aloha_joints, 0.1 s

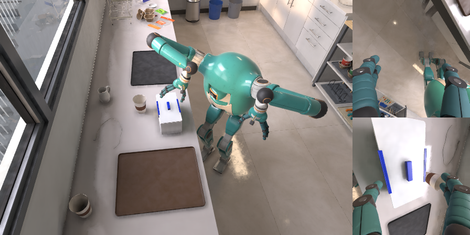R joints 147 69 -91 134 101 -98 133, 405 -180 1013, 35 -31 -88, 66 -59 47, 124, tips 0 -71 146, 12 70 147, -12 70 147. L joints 127 104 -67 121 -58 107 -38, 362 325 1065, 0 0 -100, 0 -100 0, 126, tips 0 75 145, 12 -74 147, -12 -74 147. Torso joints 384. Base. Camera 1205 513 2025, -51 -42 -75, -64 77 0
[2.223, 1.817, -1.162, 2.113, -1.017, 1.876, -0.667, 1.00, 0.000, 0.075, 0.145, 0.012, -0.074, 0.147, -0.012, -0.074, 0.147, 2.571, 1.204, -1.582, 2.338, 1.759, -1.702, 2.326, 0.98, 0.000, -0.071, 0.146, 0.012, 0.070, 0.147, -0.012, 0.070, 0.147, 0.384, 0.000, 0.000, 0.000]

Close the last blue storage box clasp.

[2.222, 1.816, -1.162, 2.113, -1.018, 1.876, -0.667, 1.00, 0.000, 0.075, 0.145, 0.012, -0.074, 0.147, -0.012, -0.074, 0.147, 2.580, 1.324, -1.545, 2.234, 1.900, -1.683, 2.123, 0.98, 0.000, -0.071, 0.146, 0.012, 0.070, 0.147, -0.012, 0.070, 0.147, 0.384, 0.000, 0.000, 0.000]
